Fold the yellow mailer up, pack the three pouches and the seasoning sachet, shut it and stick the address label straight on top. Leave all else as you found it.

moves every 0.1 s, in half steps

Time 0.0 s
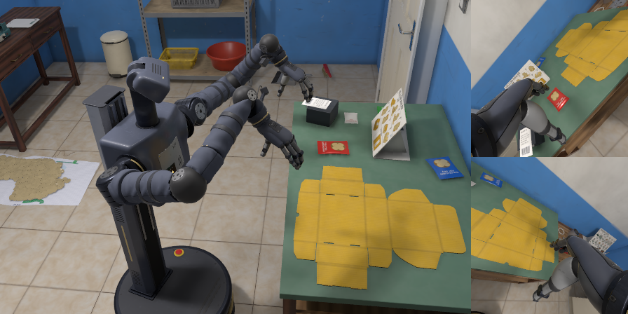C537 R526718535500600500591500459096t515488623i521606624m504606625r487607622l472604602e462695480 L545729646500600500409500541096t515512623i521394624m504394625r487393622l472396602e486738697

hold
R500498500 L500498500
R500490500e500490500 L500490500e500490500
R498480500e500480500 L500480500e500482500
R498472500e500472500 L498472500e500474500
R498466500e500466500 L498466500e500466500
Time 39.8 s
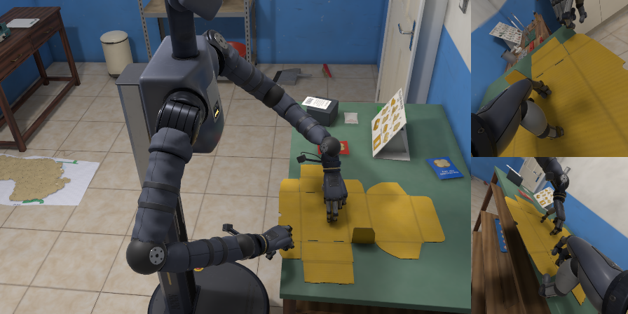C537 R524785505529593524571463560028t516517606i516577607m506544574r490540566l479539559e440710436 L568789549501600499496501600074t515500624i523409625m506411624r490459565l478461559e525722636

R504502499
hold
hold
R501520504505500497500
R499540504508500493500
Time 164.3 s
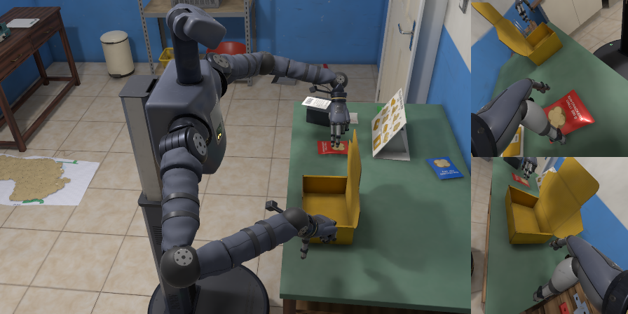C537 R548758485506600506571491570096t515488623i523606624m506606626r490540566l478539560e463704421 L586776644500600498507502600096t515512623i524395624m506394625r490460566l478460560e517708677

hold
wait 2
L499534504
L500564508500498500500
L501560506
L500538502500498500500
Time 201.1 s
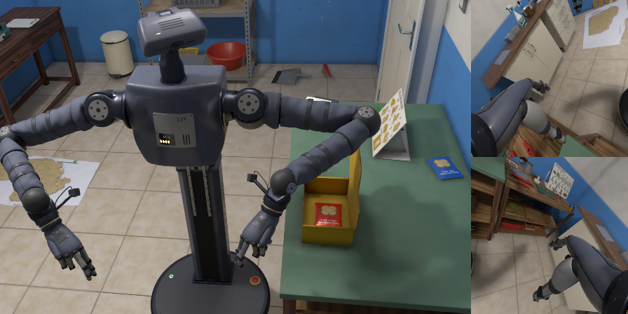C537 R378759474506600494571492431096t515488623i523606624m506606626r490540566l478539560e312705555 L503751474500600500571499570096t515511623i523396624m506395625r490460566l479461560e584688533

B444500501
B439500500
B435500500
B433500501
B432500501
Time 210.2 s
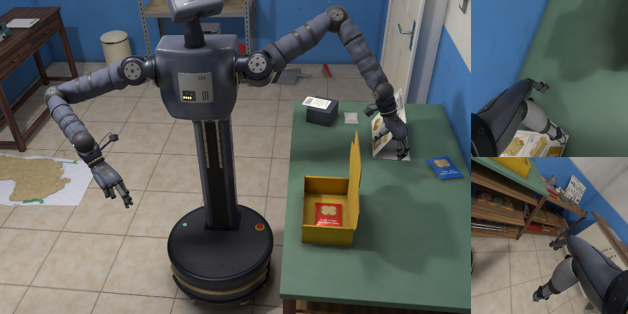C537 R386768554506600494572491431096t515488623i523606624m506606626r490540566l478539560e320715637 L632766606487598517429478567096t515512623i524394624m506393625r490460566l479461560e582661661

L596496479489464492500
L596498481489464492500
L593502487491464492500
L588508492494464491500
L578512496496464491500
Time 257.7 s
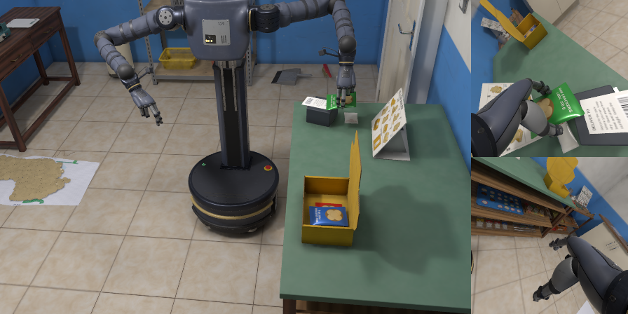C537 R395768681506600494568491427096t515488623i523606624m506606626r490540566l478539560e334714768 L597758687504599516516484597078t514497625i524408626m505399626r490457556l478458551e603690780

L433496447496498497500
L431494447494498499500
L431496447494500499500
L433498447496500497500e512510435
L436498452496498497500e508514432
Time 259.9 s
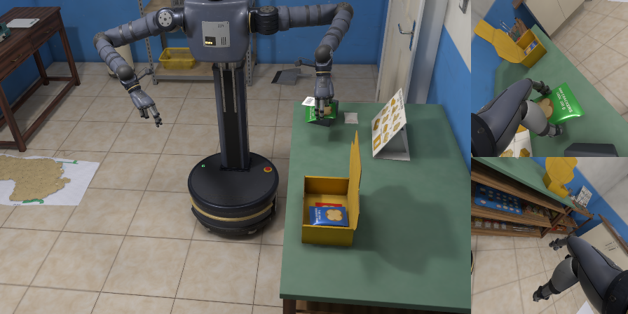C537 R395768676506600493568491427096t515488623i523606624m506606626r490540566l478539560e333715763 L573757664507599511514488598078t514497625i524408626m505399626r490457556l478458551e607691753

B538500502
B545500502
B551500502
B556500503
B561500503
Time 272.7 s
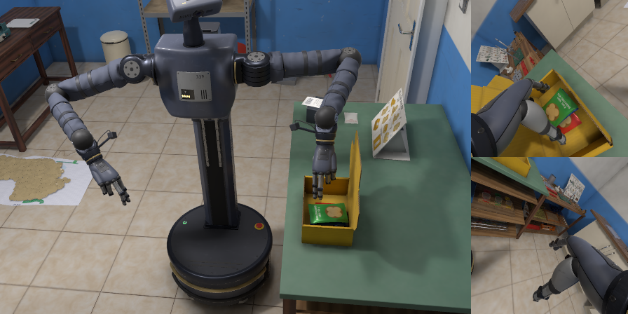C537 R383768558506600494570491429096t515488623i523606624m506606626r490540566l478539560e319715642 L558757550508599510521489597096t515512623i524394624m506394625r490460566l478461559e593692640

L424500511497526505500
L408502511497532505500
L408502511497532505500
L410502512497532505500
L412502512497532505500
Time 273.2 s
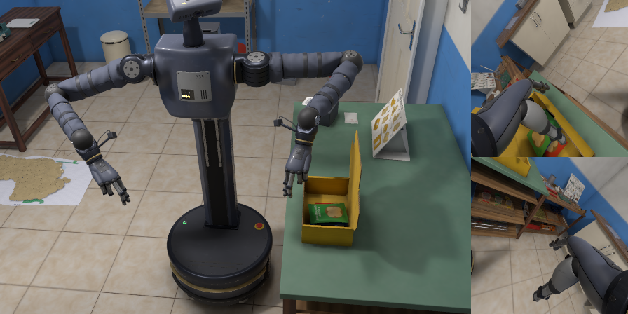C537 R383768558506600494570491429096t515488623i523606624m506606626r490540566l478539560e319715642 L535758552505600505547493588096t515512623i524394624m506394625r490460566l478461559e593692633

L410502512496532507500
L409502514496530507500
L410502512497530505500
L416502511497530505500
L447502507497518504500
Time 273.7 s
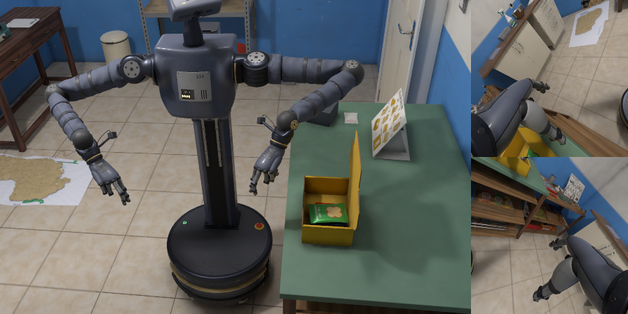C537 R383768558506600494570491429096t515488623i523606624m506606626r490540566l478539560e319715642 L511758555501600501571499571096t515512623i524394624m506394625r490460566l478461559e591695619

hold
L500500500500500502500
hold
hold
hold
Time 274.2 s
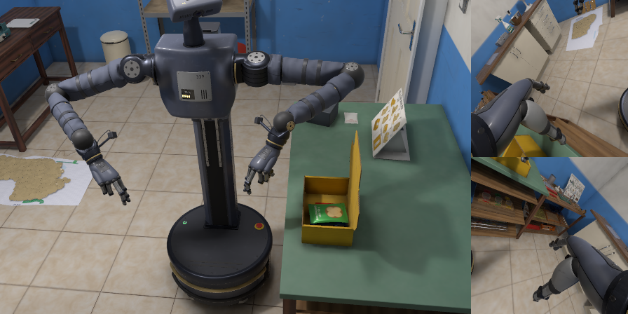C537 R383768558506600494570491429096t515488623i523606624m506606626r490540566l478539560e319715642 L509759556500600500573500569096t515512623i524394624m506394625r490460566l478461559e591695617

hold
R500498500 L500498500
R500488500e500488500 L502488502e500486500
R500474500e500472500 L500472500e500470500
R500462500e500460500 L500460500e500458498
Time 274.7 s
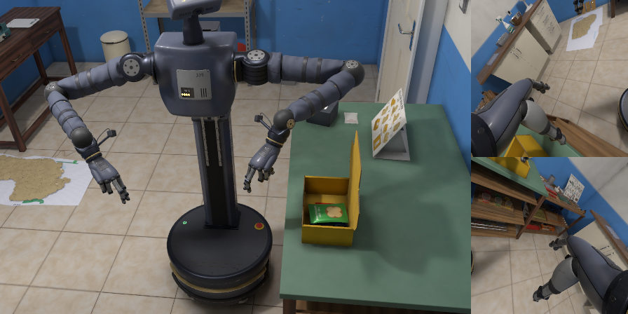C537 R383765558506600494570491429096t515488623i523606624m506606626r490540566l478539560e319712642 L509755556500600500572500569096t515512623i524394624m506394625r490460566l478461559e591692617

R500458500e500458500 L500458500e500456498
R500464500e500464500 L500464500e500462500
R500480500e500478500 L500480500e500478500
Re500494500 L500494500
hold
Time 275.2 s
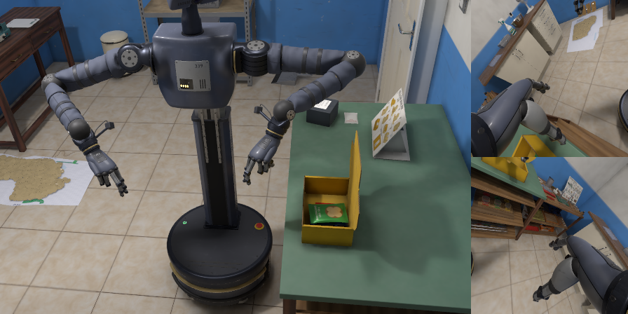C537 R383758558506600494570491429096t515488623i523606624m506606626r490540566l478539560e319704642 L509748556500600500572500569096t515512623i524394624m506394625r490460566l478461559e591684617

hold
hold
hold
hold
B505500501
B514500502
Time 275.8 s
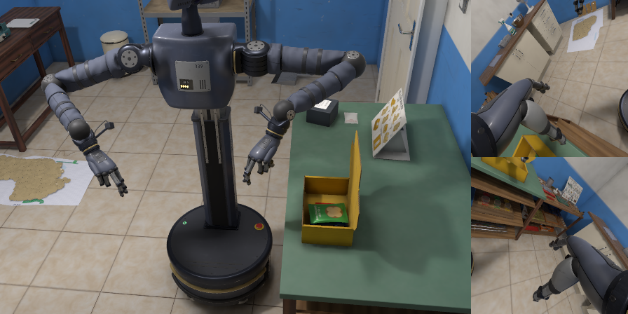C537 R383758557506600494570491430096t515488623i523606624m506606626r490540566l478539560e319704642 L509748555500600500572500569096t515512623i524394624m506394625r490460566l478461559e591684616

B524500502
B533500503
B542500504
B550500504
B556500504
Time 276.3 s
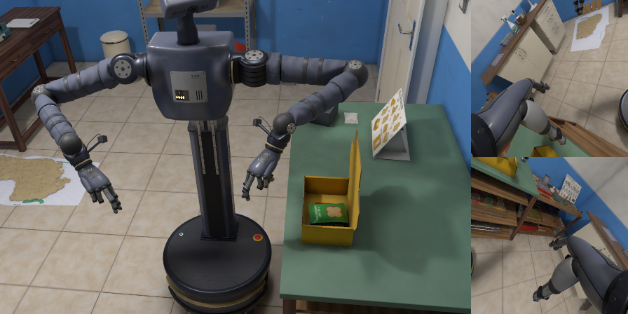C537 R382758534506600494571491430096t515488623i523606624m506606626r490540566l478539560e317704621 L508748533500600500572500570096t515512623i524394624m506394625r490460566l478461559e589684599

R500500498 B561500505
B565501506
B567501506
B568500505
B568500504
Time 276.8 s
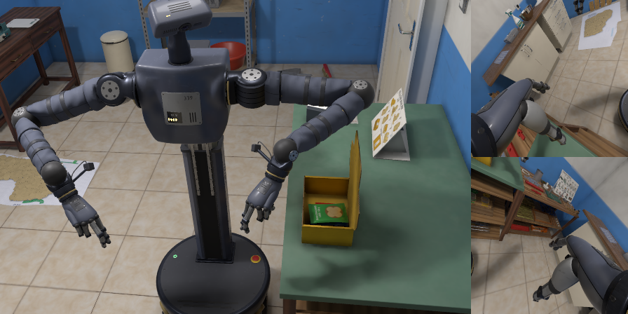C537 R381758497506600494573492432096t515488623i523606624m506606626r490540566l478539560e314704583 L506748498500600500570500571096t515512623i524394624m506394625r490460566l478461559e587684566

B566500506
B563501506
B558500505
B551500503
B544500503
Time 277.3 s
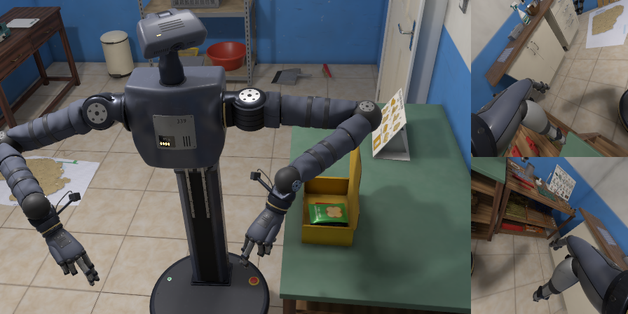C537 R380758464506600495574492433096t515488623i523606624m506606626r490540566l478539560e312704548 L506748468500600500569500572096t515512623i524394624m506394625r490460566l478461559e585684536

B536500503
B527500502
B517500502
hold
B501500503
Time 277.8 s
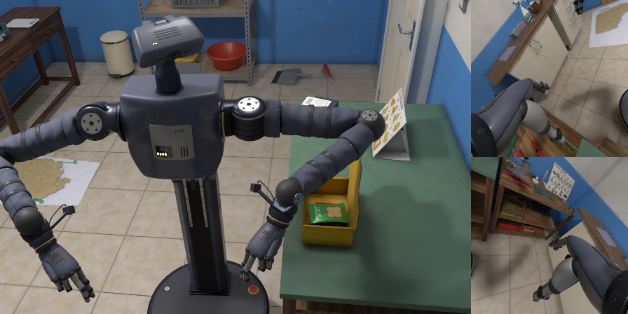C537 R381758453507600495574492434096t515488623i523606624m506606626r490540566l478539560e311704534 L506748458500600500568500573096t515512623i524394624m506394625r490460566l478461559e585684524

B500500508
B500500516
B500500523
L502502498 B500500530
R502500500 B500500537
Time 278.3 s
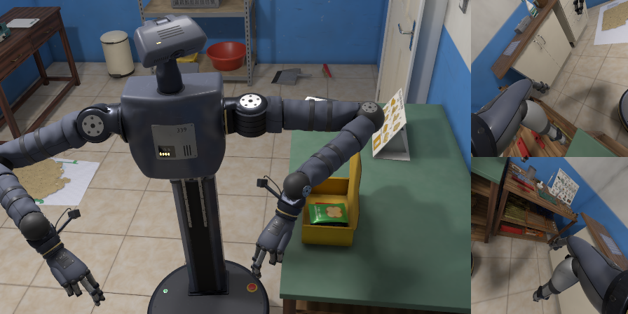C537 R389758448507600495579491440096t515488623i523606624m506606626r490540566l478539560e313704525 L514748463500600500562500578096t515512623i524394624m506394625r490460566l478461559e587684534

B500500543
B500500549
B500500554
R502500498 L502500500 B500500560
B500500564
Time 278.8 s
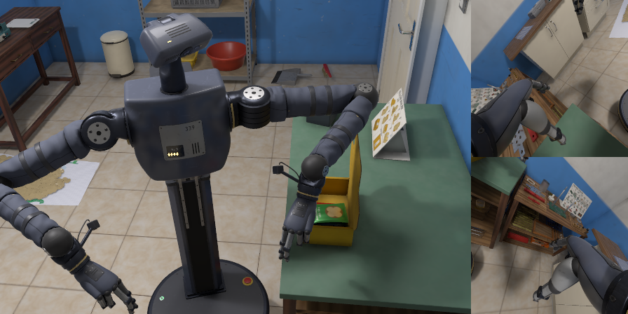C537 R413758438508600497590491457096t515488623i523606624m506606626r490540566l478539560e322705500 L532748479500600500545500589096t515512623i524394624m506394625r490460566l478461559e589684561

B500500569
B500500573
B500500576
B500500578
B500500581
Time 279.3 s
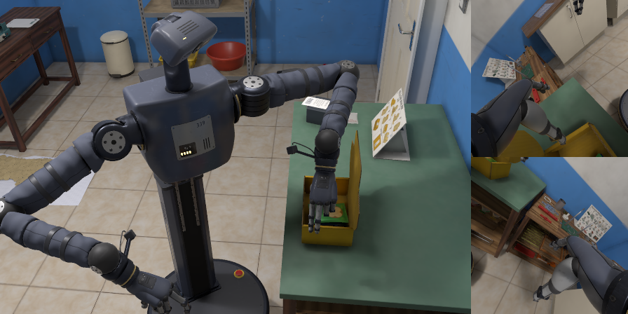C537 R448758433508600499598492484096t515488623i523606624m506606626r490540566l478539560e343705467 L551748506500600500518500598096t515512623i524394624m506394625r490460566l478461559e582684600

B500500583
B500500584
B500500584
B500500585
B500500584
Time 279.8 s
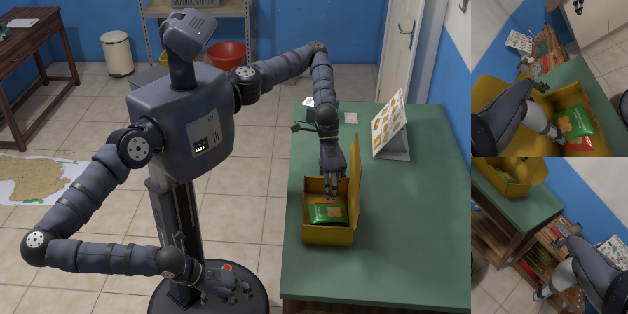C537 R487758440508600502598492516096t515488623i523606624m506606626r490540566l478539560e377705439 L562748541500600500486500599096t515512623i524394624m506394625r490460566l478461559e562684640

B500500582
B500500580
B500500578
B500500575
B500500571
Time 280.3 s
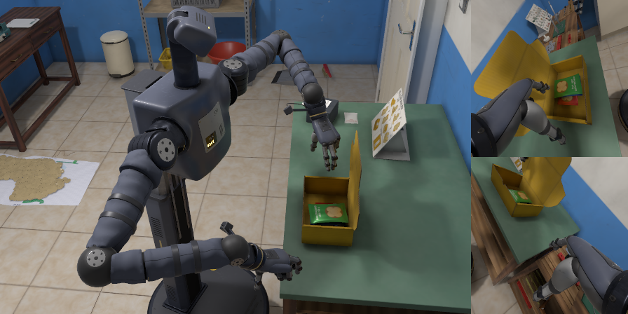C537 R520758457507600504589492544096t515488623i523606624m506606626r490540566l478539560e415705424 L562748575500600500458500591096t515512623i524394624m506394625r490460566l478461559e533684670

B500500567
B500500563
B500500558
B500500552
B500500546
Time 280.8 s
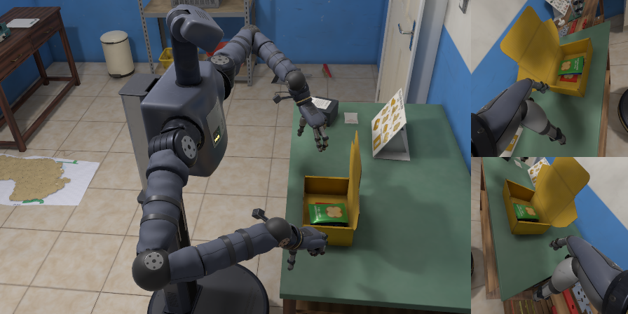C537 R540758475506600505578492563096t515488623i523606624m506606626r490540566l478539560e447705420 L555748600500600500439500579096t515512623i524394624m506394625r490460566l478461559e505684687

L500500498 B500500540
B500500534
R498500498 B500500527
B500500520
B500500513
